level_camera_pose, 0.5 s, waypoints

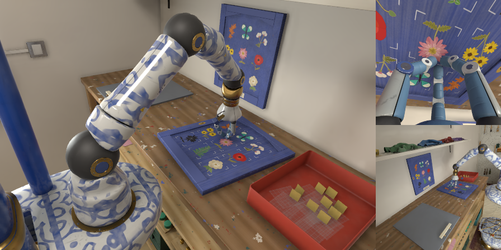R 175 551 816, 3 100 9, -34 -7 94, 7, tips 0 -12 147, 10 6 147, -10 6 147. Base. Camera 593, 2 53 85, 100 -3 0
R544638454503600509466493594007t500500500i500500500m500500500 B500500500

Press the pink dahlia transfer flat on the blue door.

R545638460504598518434489574007i500501500
